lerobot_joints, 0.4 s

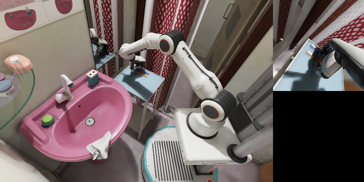R joints 51 58 72 154 -68 -61, 383 -600 698, -11 12 -99, -61 -79 -3, 7, tips 25 46 154, 25 88 157, 9 62 105, -14 57 94, -30 55 85. Torso joints 460. Base. Camera 478 379 1572, -8 -65 -75, -100 4 7
{"j1.pos": 51.1, "j2.pos": 58.4, "j3.pos": 72.2, "j4.pos": 154.4, "j5.pos": -67.8, "j6.pos": -60.7, "grip.pos": 5, "thumb_x.pos": 24.5, "thumb_y.pos": 45.8, "thumb_z.pos": 154.4, "index_x.pos": 25.4, "index_y.pos": 87.6, "index_z.pos": 156.6, "middle_x.pos": 9.1, "middle_y.pos": 61.6, "middle_z.pos": 105.0, "ring_x.pos": -14.0, "ring_y.pos": 56.8, "ring_z.pos": 94.0, "little_x.pos": -30.1, "little_y.pos": 55.5, "little_z.pos": 84.7, "t1.pos": 459.8, "forward.pos": 0.0, "left.pos": 0.0, "turn_left.pos": 0.0}

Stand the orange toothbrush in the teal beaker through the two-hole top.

{"j1.pos": 50.9, "j2.pos": 59.3, "j3.pos": 71.9, "j4.pos": 153.6, "j5.pos": -67.5, "j6.pos": -60.0, "grip.pos": 5, "thumb_x.pos": 24.6, "thumb_y.pos": 45.8, "thumb_z.pos": 154.5, "index_x.pos": 25.3, "index_y.pos": 87.7, "index_z.pos": 156.7, "middle_x.pos": 8.9, "middle_y.pos": 62.0, "middle_z.pos": 104.7, "ring_x.pos": -14.1, "ring_y.pos": 56.8, "ring_z.pos": 94.1, "little_x.pos": -29.9, "little_y.pos": 55.5, "little_z.pos": 84.3, "t1.pos": 459.7, "forward.pos": 0.0, "left.pos": 0.0, "turn_left.pos": 0.0}
